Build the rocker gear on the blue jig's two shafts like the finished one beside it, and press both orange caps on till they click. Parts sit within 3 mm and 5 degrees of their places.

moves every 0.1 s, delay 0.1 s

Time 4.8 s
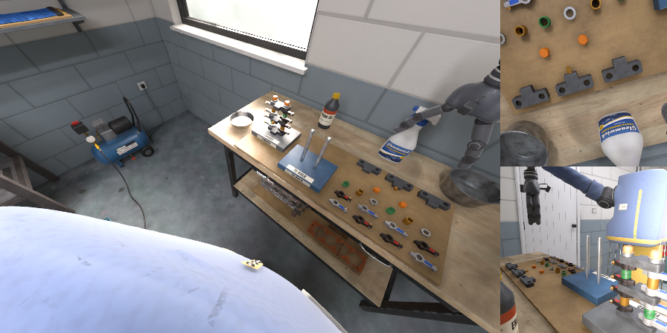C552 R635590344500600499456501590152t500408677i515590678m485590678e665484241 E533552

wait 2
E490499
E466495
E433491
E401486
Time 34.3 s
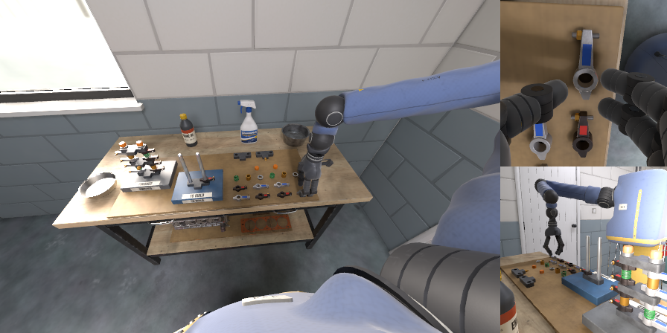C546 R555649364499600499508499400029t500474677i515525678m485525679e653524341 E485545

hold
hold
R499505500501498500500
R499511500501497500500
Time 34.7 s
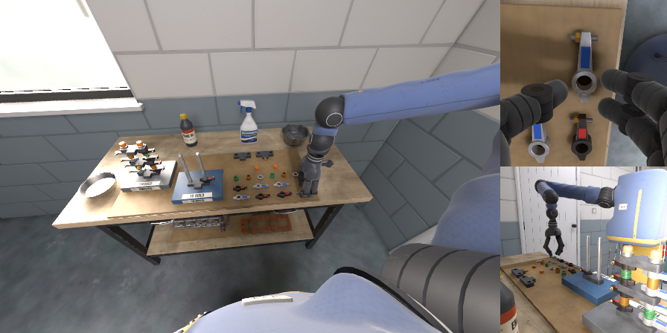C546 R555649364500600500508500400029t500474677i515525678m485525679e653526341 E485545

R500513500
R500511499
R499506498
R499501498
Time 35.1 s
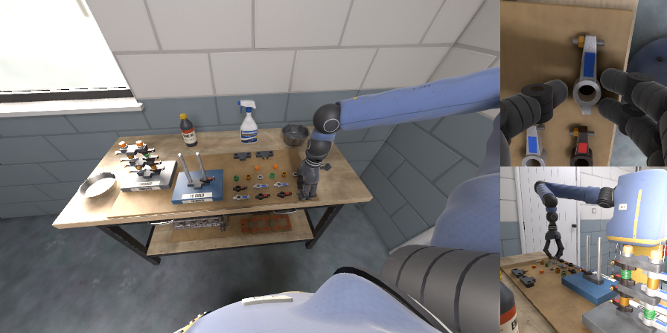C546 R555655364500600500511500401029t500474677i515525678m485525678e652528343 E485545

hold
Rt500505500i500496500m500495500
Ri500495500m500494500
R499500499500500500500t500506500i500495500
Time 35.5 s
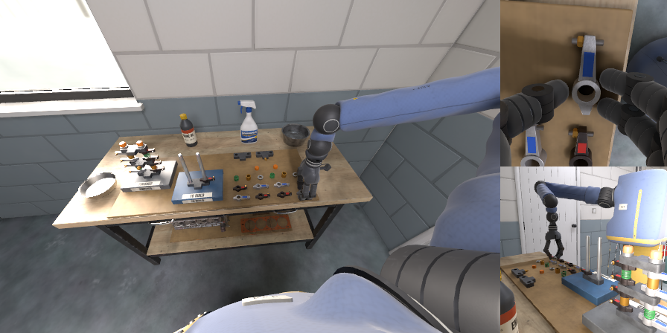C546 R555655364500600500511500401025t500476677i515523678m485523678e652528343 E485545

Rt500501500i500499500m500499500
Rt500506498i500496499m500496499
Rt500510496i500493497m500493497
Rt500512496i500491497m500491497
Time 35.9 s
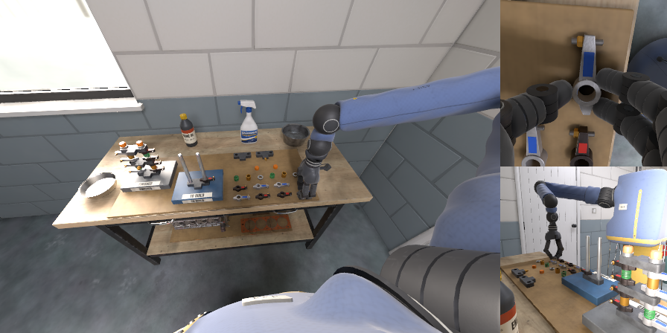C546 R555655364500600500511500401018t500479676i515520678m485520678e652528343 E485545

Ri500491497
hold
Ri500491497
Rm500492497
R499498499
R499491499
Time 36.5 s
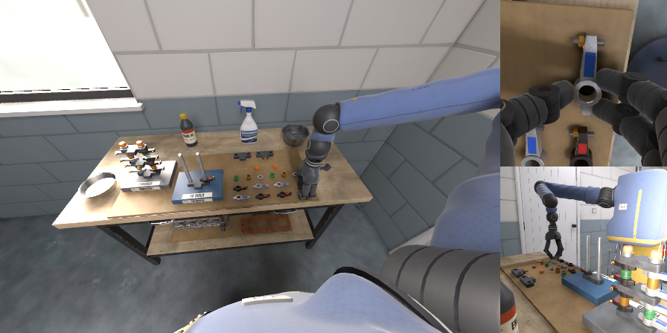C546 R555655364500600500511500401016t500480676i515520678m485519678e652528343 E485545

R498482499500499500500
R494470499500496500500e500485495
R488462499500492500500
R474464502500482499500
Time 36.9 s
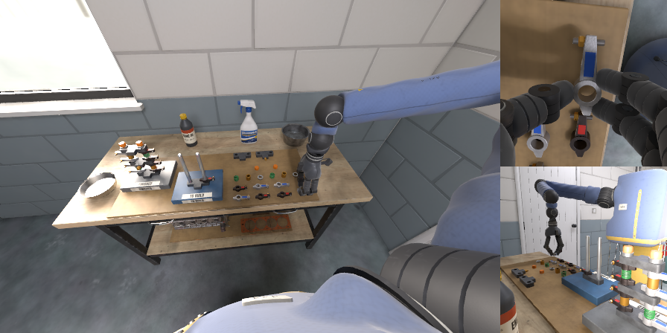C546 R553646364500600500515500401016t500480676i515520678m485518678e652525342 E485545

R461471504500472499500
R451474505500465500500e459472528
R448474505500462500500e456471527
R447472504500462500500e455473525
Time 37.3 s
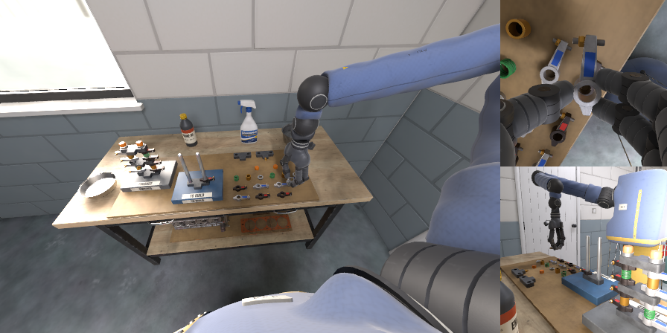C546 R536633366500600500556500417016t500480676i515520678m485518678e639513351 E485545

R448472503500462500500e455475522
R448472504500461501500e456475518
R448473504500462501500e457477515
R447473504500462501500e456478513
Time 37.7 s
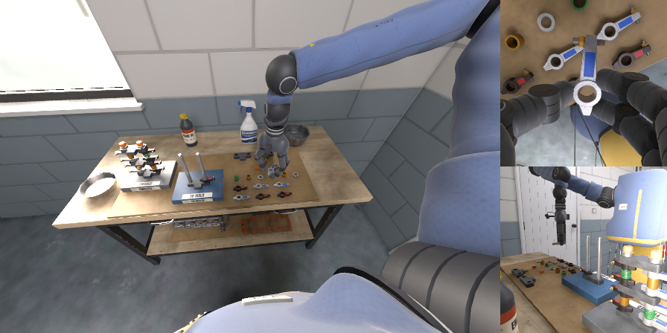C546 R514622368501600500592499462016t500480676i515520678m485518678e617500361 E485545

R447473505500461501500e455478510
R448472505500461501500
R448472504500462501500
R447473503500462501500e454480504
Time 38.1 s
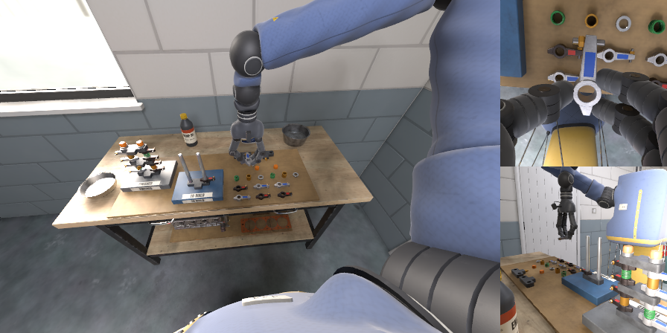C546 R491610371501600500598500519016t500480676i515520678m485518678e596488366 E485545

R447473504501461501500e453479501
R447474504501461500500e454480499
R447476504500461500500e453482498
R445481505500461501500e451485498
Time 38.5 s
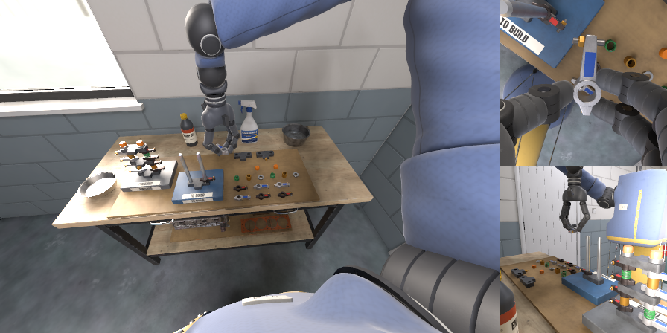C546 R468599373501600500571499571016t500480676i515520678m485518678e574478366 E485545

R444487505501461501500e450488497
R447494504501463501500e450493497
R450499504501467501500e453496497
R458500503500473501500
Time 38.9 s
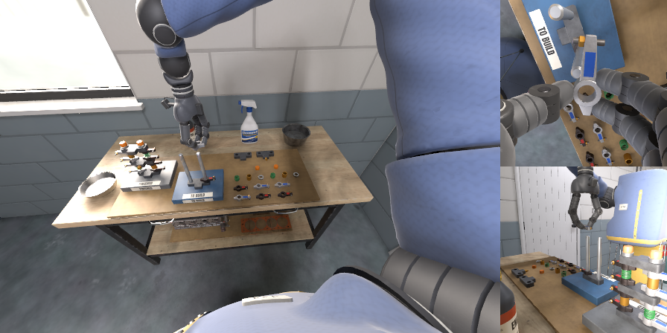C546 R445595376501600500521500598016t500480676i515520678m485518677e551472365 E485545

R468501502500478501500
R478500501501485501500
R486499500501491501500
R493499499
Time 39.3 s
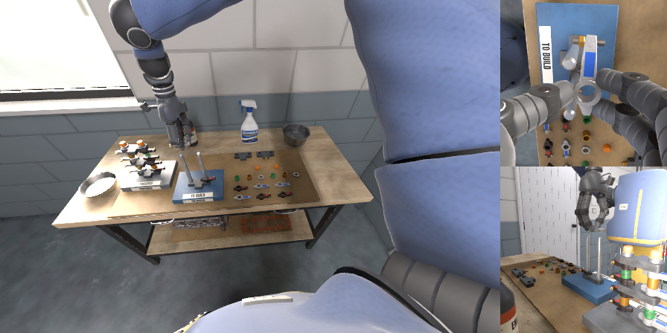C546 R432596377501600500492500600016t500480676i515520678m485518677e537471363 E485545

R498499499501499501500
hold
R499498499500500500500
hold
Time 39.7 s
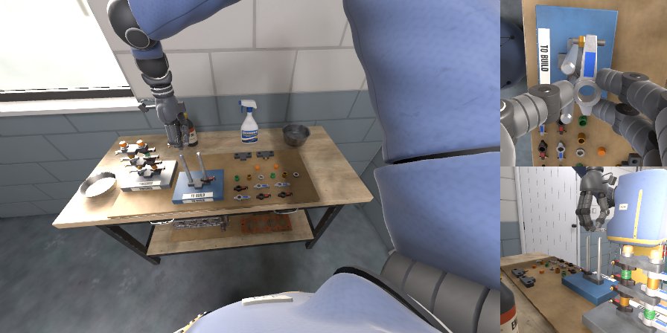C546 R431596377500600501490499599016t500480676i515520678m485518677e535471363 E485545

hold
R497503492
R495506485t500508497i500492498m500494498
R494508485t500507498i500493498m500495499
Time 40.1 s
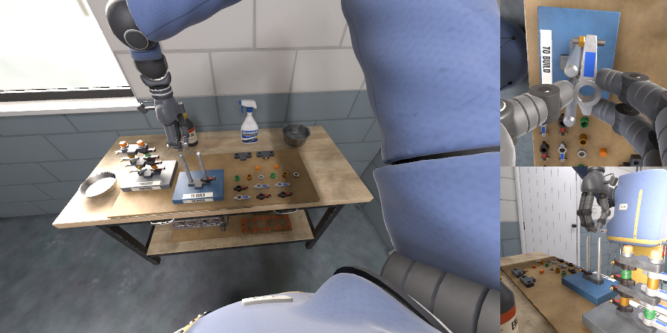C546 R431597375500600500490500599016t500480676i515520678m485518677e535471363 E485545

R495510488t500506498i500494498m500496499
R497511493
R498511497t500505498
R499514499i500495498
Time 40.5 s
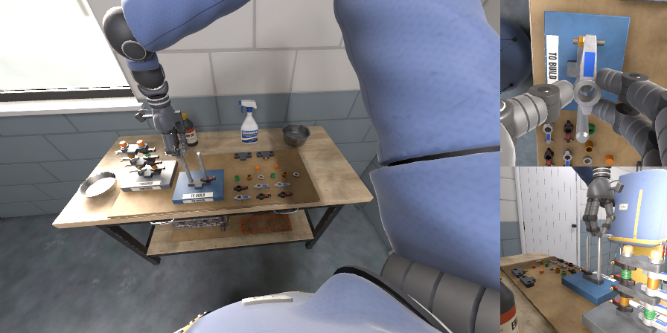C546 R429601372500600500490500599017t500480676i515520678m485519678e532473364 E485545

R500517499500500499500m500496499
R499522498500500495500m500497499
R497526498501500490500i500495499
R495528498502500487500
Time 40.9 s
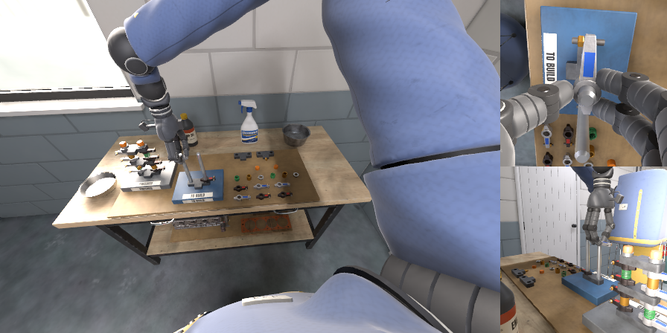C546 R429610371505600500490501599017t500480676i515520678m485519678e527477366 E485545

R496528498502500486500
R497528498502500486500i500496499
R497529498502500487500
R498531498502500489500
